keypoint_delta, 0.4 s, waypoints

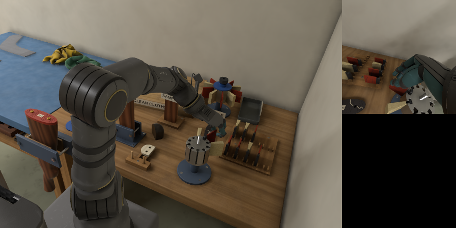R 171 497 622, 34 88 33, 71 -1 -70, 9, tips 12 24 106, 18 45 105, 4 46 105. Base. Camera 636, 3 58 81, 100 -6 0

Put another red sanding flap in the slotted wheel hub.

R638505510451509500477511500t501500498i500510500m500508500 B500500500
